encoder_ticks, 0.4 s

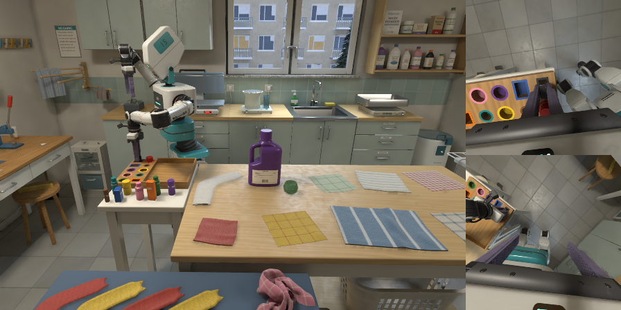R joints 149 27 -100 101 -35 98 -107, 293 -84 386, 0 0 -100, 0 -100 0, 128. L joints 90 50 -98 128 -95 84 48, 344 177 48, 0 0 -100, -51 -86 0, 17. Torso joints 376. Base. Camera 620 1790 681, -46 -81 -37, -87 49 0
3748,2352,912,3193,1650,3168,835,128,3077,2616,937,3508,973,3003,2594,17,376,0,0,2048

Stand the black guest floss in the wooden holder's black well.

3748,2352,912,3193,1650,3168,835,128,3077,2616,938,3508,973,3003,2594,32,376,0,0,2048
